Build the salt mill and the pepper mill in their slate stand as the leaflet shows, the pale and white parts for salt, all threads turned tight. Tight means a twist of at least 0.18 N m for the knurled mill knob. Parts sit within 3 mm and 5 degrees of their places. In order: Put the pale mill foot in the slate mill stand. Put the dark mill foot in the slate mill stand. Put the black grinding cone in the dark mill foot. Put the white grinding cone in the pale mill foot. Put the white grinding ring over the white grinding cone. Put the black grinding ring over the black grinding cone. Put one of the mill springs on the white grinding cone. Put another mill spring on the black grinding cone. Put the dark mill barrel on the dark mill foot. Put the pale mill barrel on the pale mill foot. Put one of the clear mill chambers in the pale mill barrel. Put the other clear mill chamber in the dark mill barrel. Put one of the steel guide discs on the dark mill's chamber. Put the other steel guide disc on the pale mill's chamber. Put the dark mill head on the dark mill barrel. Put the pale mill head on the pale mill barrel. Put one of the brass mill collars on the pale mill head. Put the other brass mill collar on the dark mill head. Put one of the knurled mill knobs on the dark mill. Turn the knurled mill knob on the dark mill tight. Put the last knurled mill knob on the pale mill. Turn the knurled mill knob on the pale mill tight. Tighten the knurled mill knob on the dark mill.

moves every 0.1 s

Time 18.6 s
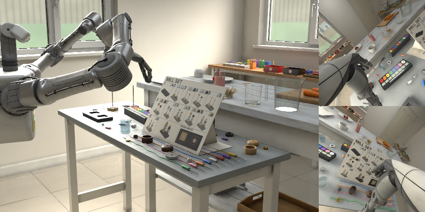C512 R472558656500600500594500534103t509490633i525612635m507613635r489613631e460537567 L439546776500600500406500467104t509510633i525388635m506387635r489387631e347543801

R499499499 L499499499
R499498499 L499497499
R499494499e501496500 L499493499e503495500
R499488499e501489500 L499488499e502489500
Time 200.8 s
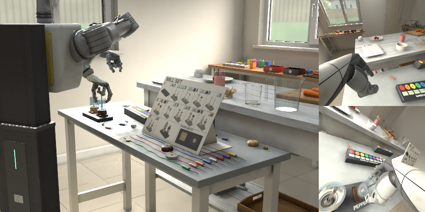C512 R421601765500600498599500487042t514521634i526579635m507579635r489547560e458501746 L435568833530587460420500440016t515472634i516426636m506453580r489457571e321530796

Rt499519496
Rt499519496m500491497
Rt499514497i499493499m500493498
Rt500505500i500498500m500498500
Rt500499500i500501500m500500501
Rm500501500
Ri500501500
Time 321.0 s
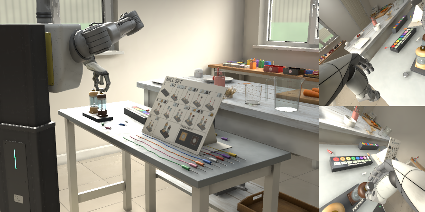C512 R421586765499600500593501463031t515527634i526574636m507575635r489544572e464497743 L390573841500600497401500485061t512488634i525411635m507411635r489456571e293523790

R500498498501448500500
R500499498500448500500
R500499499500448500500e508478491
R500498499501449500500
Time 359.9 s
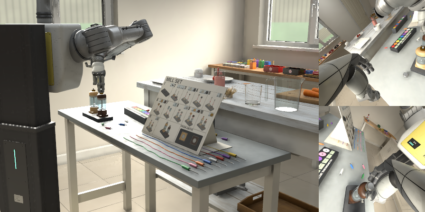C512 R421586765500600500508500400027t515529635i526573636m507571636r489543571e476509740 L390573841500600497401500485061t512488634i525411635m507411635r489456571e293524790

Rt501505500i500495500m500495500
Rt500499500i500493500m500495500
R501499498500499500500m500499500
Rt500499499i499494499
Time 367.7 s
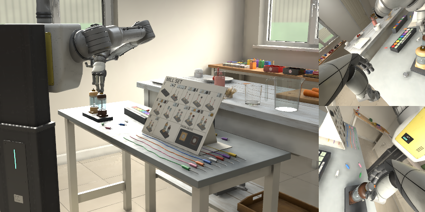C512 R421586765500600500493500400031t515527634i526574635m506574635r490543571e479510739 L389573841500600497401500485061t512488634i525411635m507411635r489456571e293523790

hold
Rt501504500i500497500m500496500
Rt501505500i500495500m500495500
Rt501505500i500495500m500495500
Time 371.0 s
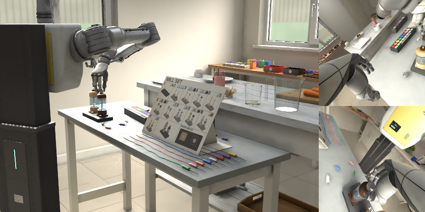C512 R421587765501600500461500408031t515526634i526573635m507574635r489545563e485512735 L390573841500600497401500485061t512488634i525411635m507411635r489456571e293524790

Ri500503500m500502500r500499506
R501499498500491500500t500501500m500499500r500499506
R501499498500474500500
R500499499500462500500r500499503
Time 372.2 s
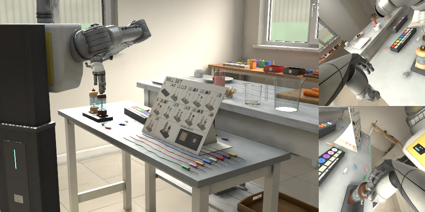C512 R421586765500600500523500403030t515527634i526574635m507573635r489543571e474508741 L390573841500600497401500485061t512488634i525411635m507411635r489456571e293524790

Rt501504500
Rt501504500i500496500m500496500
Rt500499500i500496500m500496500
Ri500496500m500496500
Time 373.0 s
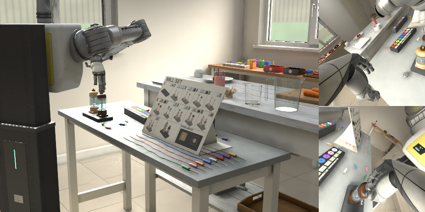C512 R421586765500600500522500403022t515529634i526567636m507568635r489543571e474508741 L390573841500600497401500485061t512488634i525411635m507411635r489456571e293524790

Rt502523493i498490496m499488496r500500497
R500501499t502525492i498488496m500488496r500500497
R501503498501502500500t502526491i498487495m500488495r500500497
R501503498501512500500t502526491r500500497
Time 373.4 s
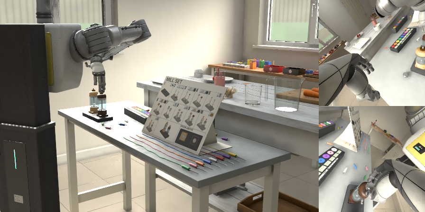C512 R421586765500600500522500402019t515531634i526566635m507566635r489543567e474509741 L390573841500600497401500485061t512488634i525411635m507411635r489456571e293523790

R501503499500522500500t503530489i497486495m499486494r500501497e510507496
R501502499500527500500t503533487i497484494m499485493r500501497
R502502499500527500500t504536484i496482493m499483492r500501497
R501501498500518500500t504536485i497483493r500501497
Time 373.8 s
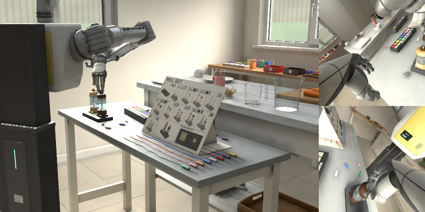C512 R421587765501600500488500401017t515531634i526564634m507567635r489545563e480510739 L390573841500600497401500485061t512488634i525411635m507411635r489456571e293523790

R500500498500508500500t504536485i497485494
Rt503536484i497486494r500501498
Rt504536484i497487495r500501499
Rt503536484r500501499
Rt503536485
Rt502527490i498490496m498486494
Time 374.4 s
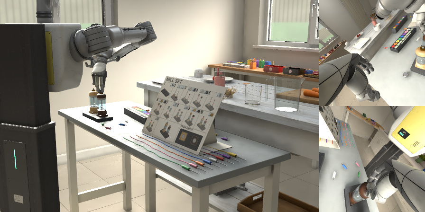C512 R421587765500600500482500402017t515531634i526563634m508567635r489546560e481511738 L390573841500600497401500485061t512488634i525411635m507411635r489456571e293523790

Rt501510498i499496499m499495499
Rt500499500i499500500m501500500
Ri500501500m501500500
Ri500501500m500501500
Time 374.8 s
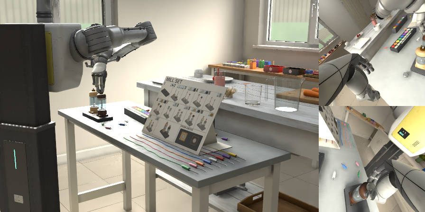C512 R421587765501600500481500402021t515529634i526565635m508568635r489546560e481511738 L390573841500600497401500485061t512488634i525411635m507411635r489456571e293523790

Rt500500499i500501500
Rt500498500i500503500m500503500
Rt499496500i500507500m500506499r500498503
Rt500497500i499509500r500497507
Rt500500501i499505500m499502500r500497507
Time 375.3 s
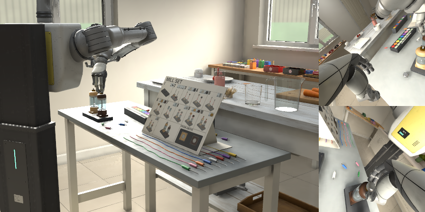C512 R421587765501600500481500402029t515526634i526570635m508573635r489545562e481511738 L390573841500600497401500485061t512488634i525411635m507411635r489456571e293523790

R501499499500496501500i500502501r500499506
R501500499500477501500r500500504
R500499499500460500500t500501500r500500503
R499496499500468499500
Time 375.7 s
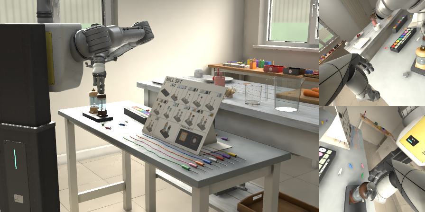C512 R421587765499600500511500401031t515527635i526574636m507574635r489543570e476510741 L390573841500600497401500485061t512488634i525411635m507411635r489456571e293523790

R499494498
hold
hold
R501499499t500503500i500498500m500499501
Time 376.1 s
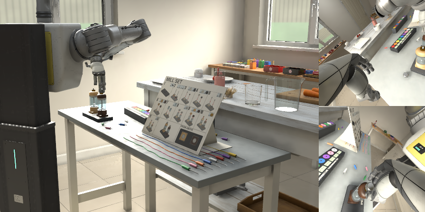C512 R421586765500600500522500402030t515527635i526574636m507574635r489543571e474508741 L390573841500600497401500485061t512488634i525411635m507411635r489456571e293523790

Rt501506500i500494500m500496501
Rt501503500m500495500
Rt500500499i500494500m500494500
Ri499499500m500494500
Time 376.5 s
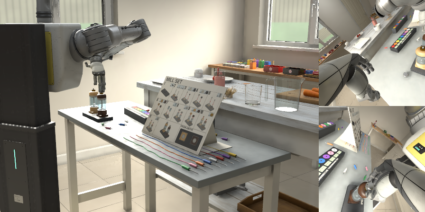C512 R421586765500600500522500402023t515529635i526568636m507569636r489543571e474508742 L389573841500600497401500485061t512488634i525411635m507411635r489456571e293523790

Rm500494500
Rt501510498i499495498m500497498
Rt503524493i499488496m500491495r500501498
R501500499t503526492i499488496m499490494r500500497
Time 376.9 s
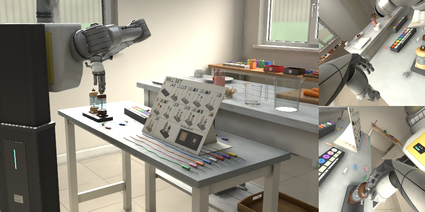C512 R421586765500600500522500402021t515529634i525567635m507567636r489543571e474508741 L390573841500600497401500485061t512488634i525411635m507411635r489456571e293523790

R501502499t503526492i498487496m499488495r500500497
R501503498501501500500t503528490i497486495m499488494r500500497
R501503498500509500500t503530489i497485495m500487494r500500497
R501503499500517500500t503533487i497483494m500486493r500501497
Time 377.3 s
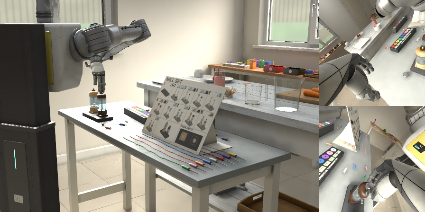C512 R421586765500600500517500401018t515531634i526566635m506566635r489543566e474509741 L389573840500600497401500485061t512488634i525411635m507411635r489456571e293523790

R502503499500521500500t504536485i497481493m500484492r500501497
R502502498500521500500t504537484i496480492r500501497
R502502498500515501500t504537484r500501497
R501502498t504538484i495482493m498483492
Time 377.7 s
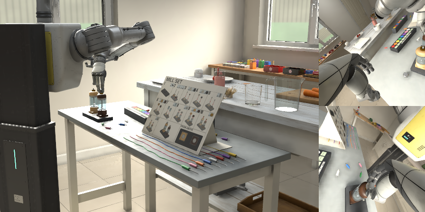C512 R421587765500600500491500400018t515531634i526565635m508567635r489545562e479511739 L390573841500600497401500485061t512488634i525411635m507411635r489456571e293523790

Rt504537484i496483493r500501498
Rt504538484r500502499
Rt504537484
Rt504537484
Rt503529489i498487495m500487494
Rt501510498i499496499m500495499
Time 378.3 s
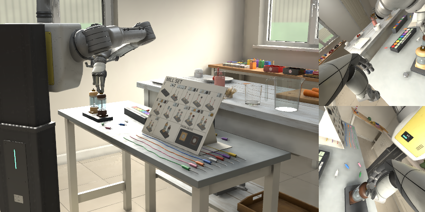C512 R421587765500600500490500400017t515531634i526564635m506566635r489547560e480511739 L390573841500600497401500485061t512488634i525411635m507411635r489456571e293523790

Rt500499500i500501500m499500500
Rm500501500
Ri500501500
Rt500500499m500501500
Rt500498500i499503500m500503500
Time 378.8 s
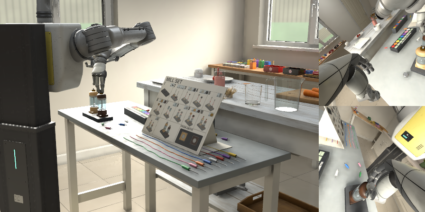C512 R421587765500600500490500401022t515529634i526566635m506568635r489547560e480511739 L390573841500600497401500485061t512488634i525411635m507411635r489456571e293523790

Rt499495500i499508500m500507500r500498503
Rt499493500i500511500m500508500r500499505
Rt499496500i500508500r500499506
Rt500499500r500499506
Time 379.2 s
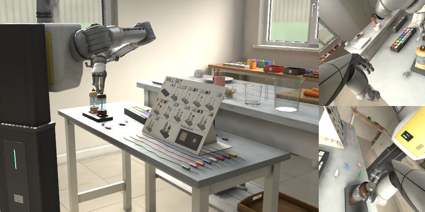C512 R421587765500600500490500401037t514523634i525577635m506577635r489546565e480511739 L390573841500600497401500485061t512488634i525411635m507411635r489456571e293523790

Rm501501500r500499505
Rr500498504
hold
hold
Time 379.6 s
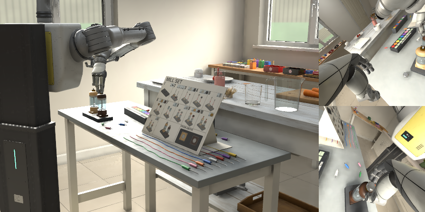C512 R421587765500600500490500401038t514523634i525578635m507577635r489543571e480511739 L390573841500600497401500485061t512488634i525411635m507411635r489456571e293523790

hold
hold
R501499499
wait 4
R499498499 L502499497500499500500t500498500i500502500m500502500
R496490499 L506499491500498500500t501495500i500506500m500505500
R492481499 L512501482500496500500t501492500i500509500m500508500
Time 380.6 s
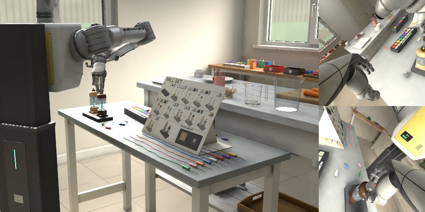C512 R421587766500600500490500401038t514523634i525578635m507577635r489543571e479510739 L390573840500600497401500484059t512487634i525412635m507412635r489456571e292523790

R491475496500499500500 L518509473501494500500t502491500i500505500m500505500
R493474491500497500500 L523519467501493500500t501496500i500504500m500505500
R505477479500495500500e509482493 L522529467501491500500t501497500i500504500m500504500
R517481468500494500500 L519536471501490500500t500498500i500501500m500502500
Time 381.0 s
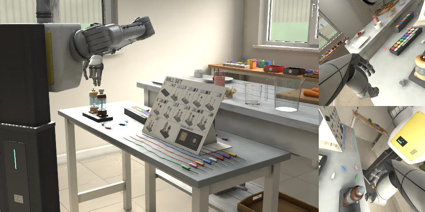C512 R418576762500600500494500400038t514523634i525578635m507577635r489543571e480504738 L399581828500600498404500473042t514478634i525421635m507420635r489456571e293528789

R525485461500493500500 L512543475501489500500t501486497i500506499m500506498r500500498
R528487459499493500500 L505545478501489500500t500499500i500501500m500501500r500500501
R530489459499493500500 L501547480501490500500t500495499i500503500m500504499r500500499
R531489460499493500500 L500546482501491500500t499506501i500498501m500498501r500500501
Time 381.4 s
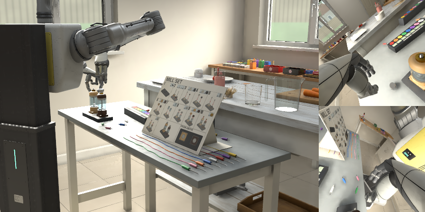C512 R430570746500600501504501400038t514523634i525578635m507578635r489543571e493497728 L402600819500600499409500459032t515472633i525424635m507424635r489456571e293543787

R532490461499493500500 L500538486501492500500
R533490462499492499500 L500528491501494500500
R533489463499492499500 L500516495501496500500
R531489465499492500500e522489470 L500507497
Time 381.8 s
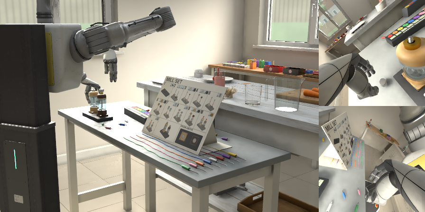C512 R441566732500600501513501401038t514523634i525578635m507578635r489543571e505493716 L402613815500600500413500451037t514476634i525422636m507422635r489456571e293554783

R525491472499492500500 L500502499
R518494480499492499500
R509497490499495499500
R503499496
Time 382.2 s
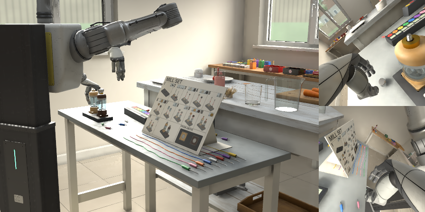C512 R451563722500600501525501403038t514523634i525578635m507578635r489543571e511490707 L402614815500600500413500450038t514476634i525422636m507422635r489456571e293555782

hold
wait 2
R500499499
hold
L500499499
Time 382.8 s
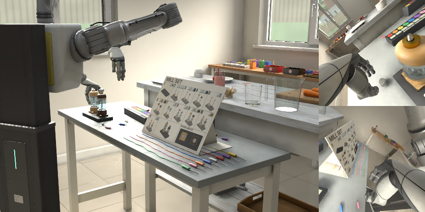C512 R451563722500600500525500403038t514523634i525578635m507578635r489543571e511490707 L402614815500600500413500450038t514476634i525422636m507422635r489456571e293555782

hold
hold
L503504494
L504511490
L504516490
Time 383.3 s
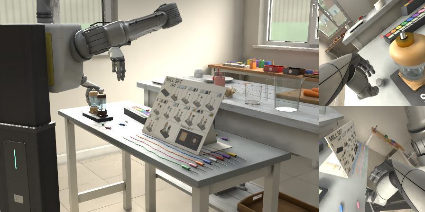C512 R451563722500600500525500403038t514523634i525578635m507578635r489543571e511490707 L403616813500600500413500450038t514476634i525422636m507422635r489456571e294557782

L502518493
R499499500 L501517496
L500513498500500500500
L500507499
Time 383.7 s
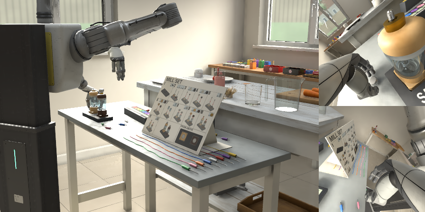C512 R451563722500600500525500403038t514523634i525578635m507578635r489543571e510490708 L403624811500600500413500450038t514476634i525422636m507422635r489456571e295562780

R500500498
hold
Lt500498500i500502500m500502500
Lt501495500i500506500m500505500
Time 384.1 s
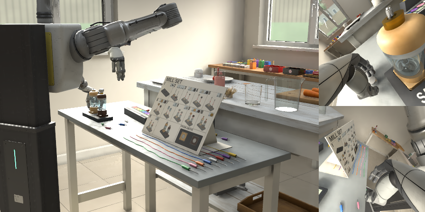C512 R451563722500600500525500403038t514523634i525578635m507578635r489543571e510490708 L403624811500600500413500450036t514475634i525423636m507423635r489456571e295562780

Lm500505500
Lt501496500i500506500m500505500
Lt500497501i500505500m500505500
Lt500497501m500505500
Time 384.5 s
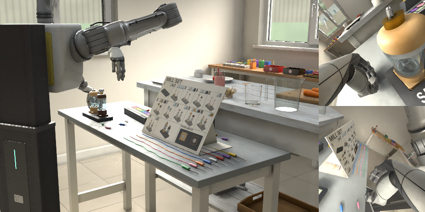C512 R451563722500600500525500403038t514523634i525578635m507578635r489543571e510490708 L403624811500600500413500450024t515470635i525431636m507430635r489456571e295562780

Lt501496500m500503500
Lt501491497i500505498m500504498r500500499
Lt501483494i499509497m500507496r500500497
Lt501484494m500508496
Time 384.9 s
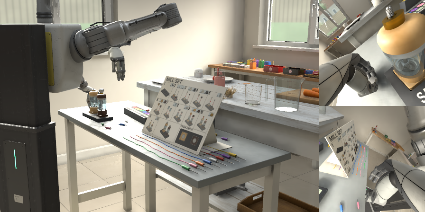C512 R451563722500600500525500403038t514523634i525578635m507578635r489543571e510490708 L403624811500600500413500450020t515468634i526432635m507431635r489456569e295562780

Lt501484495r500500497
Lt501482495i498510497m499508497r500500497
Lt501480494i498511497m499509497r500500497
L500497499t501480494r500500497
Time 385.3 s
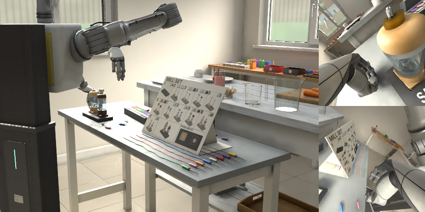C512 R451563722500600500525500403038t514523634i525578635m507578635r489543571e510490708 L403624811500600500413500450020t516468634i525432635m507431635r489456565e295562780

L500488499t501481494r500499497
L499476499500499500500t501482495i499510497r500499497
L498463498500495500500t501483495i499509497m500508497r500499497e497482508
L497453496500490500500t501484495r500499498e497479509
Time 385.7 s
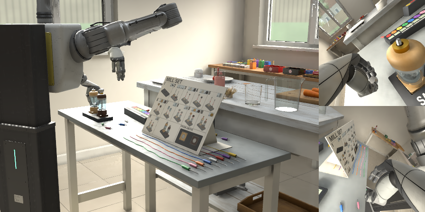C512 R451563722500600500525500403038t514523634i525578635m507578635r489543571e510490708 L403612811500600500416500446020t516468634i526433635m507431635r489455562e294558781

R500499499 L497447495500488500500t501485495i498508497m500507497
L499445493500487500500t501485496r500498499
L502445487500486501500t501485496
L505448479500485501500t501484496
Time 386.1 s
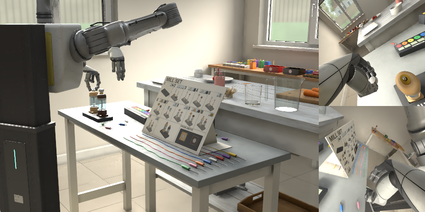C512 R451563722500600500525500403038t514523634i525578635m507578635r489543571e510490708 L403590807500600500428500430020t515469634i525433635m507432635r489453560e294550785

L505457467500485501500t501483495
L503467458499485500500t501482495i499509498
L500482460499485500500t501483495e523501506
L499493468500486501500t501483495i499509497
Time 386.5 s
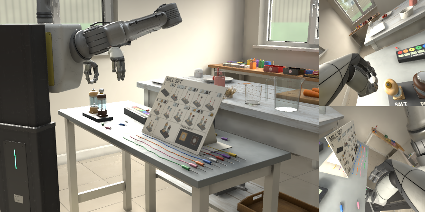C512 R451563722500600500525500403038t514523634i525578635m507578635r489543571e510490708 L403579792501600500445501416020t515468634i526433636m507431635r489453560e302548788

L499499480500491501500t501484495
L500500490499496501500t501485495i498508497
L500500496499498501500t500485496
L500500498t501484496
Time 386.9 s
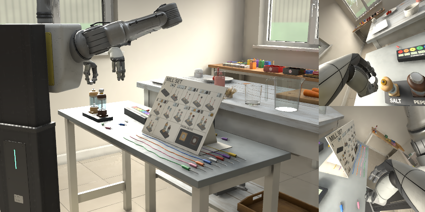C512 R451563722500600500525500403038t514523634i525578635m507578635r489543571e510490708 L403579788500600500451500413020t515469634i525433635m507432635r489453560e307550789

Lt501483495
Lt501483495
Lt501483495
Lt501483495
Lt500483495
Lt500483495
L501499498t500484495
L506502494t500484495
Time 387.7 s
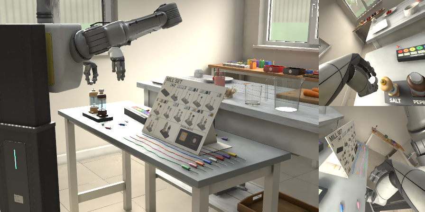C512 R451563722500600500525500403038t514523634i525578635m507578635r489543571e510490708 L403579788500600499451499413020t515469634i525433635m507432635r489453560e307550789

L511505491t500484495
L509508492t500483495
L504510496t500483495
L500511498t500483495i499509497
